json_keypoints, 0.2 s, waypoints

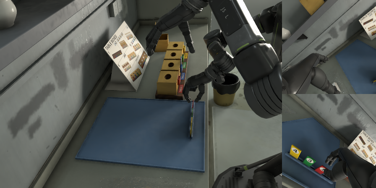R 382 21 103, 11 0 -99, 99 4 11, 16, tips 15 31 124, 24 62 125, 7 62 125, -10 40 66, -22 39 60. L 432 292 473, 0 0 -100, -100 0 0, 96, tips 15 12 123, 21 -106 124, 4 -106 125, -13 -107 122, -28 -104 102. Base. Camera 332 990 793, 24 -80 -56, -97 -23 -9
{"right": {"points": [369.1, 21.2, 222.5, 364.0, 20.5, 101.3, 399.7, 21.8, 105.1], "thumb": [15.1, 31.2, 124.4], "index": [23.6, 62.2, 125.5], "middle": [6.7, 62.1, 125.3], "ring": [-10.2, 40.3, 66.1], "little": [-21.7, 38.8, 59.6]}, "left": {"points": [432.6, 292.5, 592.6, 374.5, 292.4, 472.7, 490.5, 292.4, 472.6], "thumb": [15.0, 12.0, 123.1], "index": [21.1, -105.7, 124.2], "middle": [4.0, -106.2, 125.3], "ring": [-12.5, -106.9, 121.5], "little": [-28.1, -104.4, 102.2]}, "base": [0.0, 0.0, 0.000]}

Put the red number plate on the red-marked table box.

{"right": {"points": [368.0, 19.9, 204.2, 363.7, 19.9, 82.9, 399.0, 21.4, 86.9], "thumb": [15.3, 31.7, 124.3], "index": [23.6, 62.3, 125.5], "middle": [6.6, 62.2, 125.3], "ring": [-10.2, 40.1, 65.3], "little": [-21.4, 38.8, 59.7]}, "left": {"points": [432.6, 292.1, 592.7, 374.4, 292.3, 472.7, 490.4, 292.3, 472.6]}}
